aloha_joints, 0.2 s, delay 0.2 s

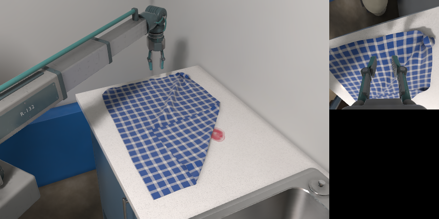R joints 5 94 202 202 0 -94 -46, 909 -73 1004, 0 0 -100, 66 -75 0, 36. Torso joints 681. Base. Camera -268 -745 1726, 72 38 -58, 47 -88 1
[0.084, 1.641, 0.202, 0.202, -0.002, -1.642, -0.810, 0.37, 0.681, 0.000, 0.000, 0.000]

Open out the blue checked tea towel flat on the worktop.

[0.049, 1.645, 0.181, 0.181, -0.004, -1.645, -0.430, 0.37, 0.681, 0.000, 0.000, 0.000]
